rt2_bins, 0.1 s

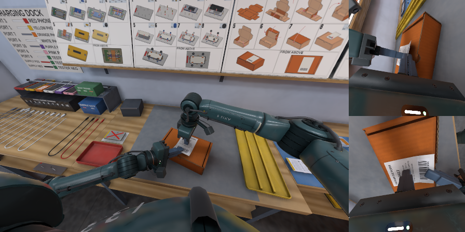R 446 17 78, 0 1 -100, -96 30 0, 0. L 394 42 78, 61 -73 -30, -33 11 -94, 0. Base. Camera 112 15 509, 75 14 -65, 18 -98 0

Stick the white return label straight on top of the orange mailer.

0 128 128 128 128 128 128 255 128 128 128 128 128 128 254 128 128 128
